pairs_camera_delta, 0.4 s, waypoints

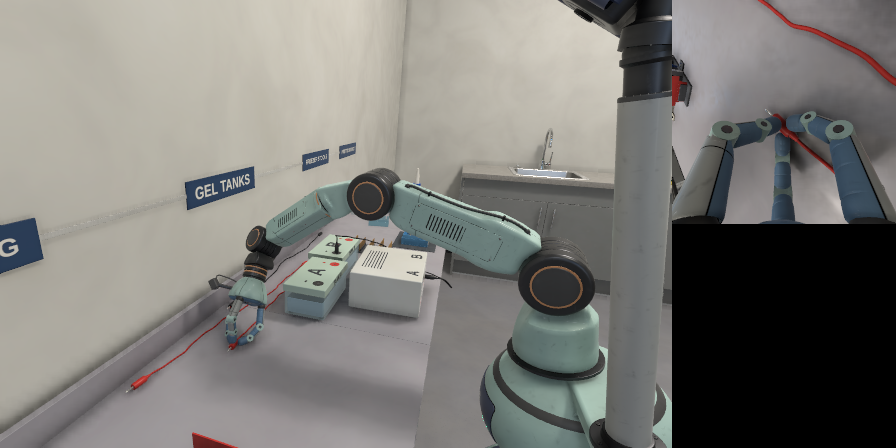R -241 277 894, -20 91 -37, 21 41 89, 10, tips 0 -12 143, 12 5 143, -12 5 143. Base. Camera 542, 3 -96 -29

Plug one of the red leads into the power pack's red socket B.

position x=+0 y=-7 z=-2 rotation rx=+0.1 ry=+0.0 rz=-0.1 grip=-10 thumb thumb_x=+0 thumb_y=+6 thumb_z=-3 index index_x=-10 index_y=-4 index_z=-5 middle middle_x=+11 middle_y=-4 middle_z=-5 | base forward=+0 left=+0 turn_left=+0.0
